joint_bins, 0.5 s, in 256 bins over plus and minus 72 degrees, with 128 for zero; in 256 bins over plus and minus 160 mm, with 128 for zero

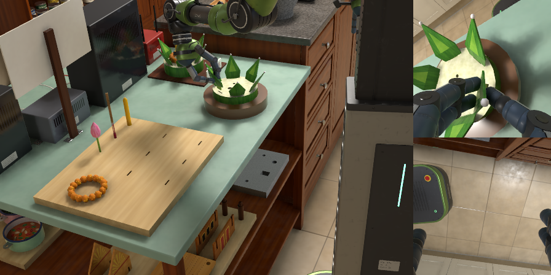R joints -28 45 35 19 -116 31, 563 71 188, 0 0 -100, 100 0 0, 126, tips 0 -75 146, 12 74 147, -12 74 147. L joints 50 23 60 -13 -104 -104, 380 518 125, 7 -62 -78, -70 53 -48, 3, tips 0 10 145, 12 -9 146, -12 -12 147. Torso joints 804. Base. Camera -1114 174 896, 81 21 -55, 20 -98 -7

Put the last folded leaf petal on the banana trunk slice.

128 128 128 128 128 128 255 128 128 128 128 128 128 128 128 128 128 128 127 128 129 128 0 128 128 128 128 128 128 128 129 127 128 128 128 128
